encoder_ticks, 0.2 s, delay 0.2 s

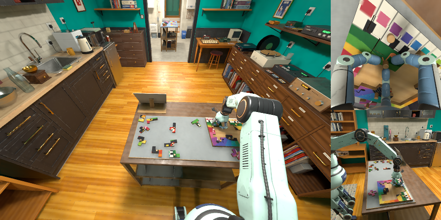R joints 17 60 66 0 49 69, 597 -199 829, -1 -2 -100, 7 -100 2, 25, tips 0 -20 132, 18 10 132, -18 10 133. Torso joints 309. Base. Camera 50 212 1563, 70 2 -72, 3 -100 0
2246,2736,2794,2051,2607,2831,25,0,-20,132,18,10,132,-18,10,133,309,0,0,2048

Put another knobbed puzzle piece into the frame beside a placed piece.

2219,2671,2866,2047,2599,2831,26,0,-21,133,19,10,132,-18,11,133,309,0,0,2048
